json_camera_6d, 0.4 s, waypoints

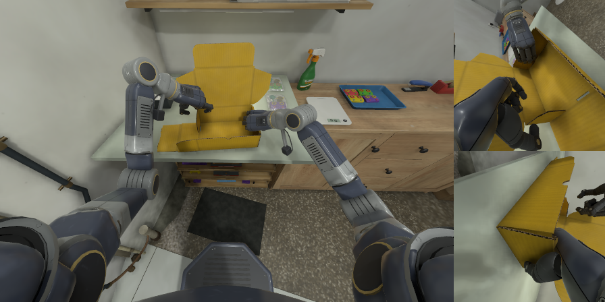R 119 -109 677, 10 -16 98, -99 5 11, 4, tips 12 44 122, 20 63 124, 4 64 123, -12 63 121, -28 64 109. L -114 -145 614, -5 24 97, -99 10 -7, 33, tips 15 -14 109, 15 -80 111, 6 -43 74, -10 -40 66, -21 -39 60. Base. Camera 506, 0 -60 -80
{"right": {"position": [0.119, -0.109, 0.677], "rotation": [0.063, 0.986, 0.157, -0.993, 0.046, 0.110], "gripper": 0.004, "thumb": [0.012, 0.044, 0.122], "index": [0.020, 0.063, 0.124], "middle": [0.004, 0.064, 0.123], "ring": [-0.012, 0.063, 0.121], "little": [-0.028, 0.064, 0.109]}, "left": {"position": [-0.114, -0.145, 0.614], "rotation": [0.118, 0.964, -0.237, -0.992, 0.104, -0.073], "gripper": 0.033, "thumb": [0.015, -0.014, 0.109], "index": [0.015, -0.080, 0.111], "middle": [0.006, -0.043, 0.074], "ring": [-0.010, -0.040, 0.066], "little": [-0.021, -0.039, 0.060]}, "base": [0.000, 0.000, 0.000]}

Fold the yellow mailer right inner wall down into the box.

{"right": {"position": [0.120, -0.098, 0.692], "rotation": [0.073, 0.986, 0.152, -0.992, 0.056, 0.115], "gripper": 0.000, "thumb": [0.014, 0.052, 0.119], "index": [0.020, 0.059, 0.123], "middle": [0.004, 0.062, 0.123], "ring": [-0.012, 0.062, 0.121], "little": [-0.028, 0.064, 0.109]}, "left": {"position": [-0.114, -0.146, 0.615], "rotation": [0.118, 0.964, -0.237, -0.992, 0.103, -0.074], "gripper": 0.034, "thumb": [0.015, -0.014, 0.109], "index": [0.015, -0.081, 0.111], "middle": [0.006, -0.043, 0.074], "ring": [-0.010, -0.040, 0.066], "little": [-0.021, -0.039, 0.059]}, "base": [0.000, 0.000, 0.000]}
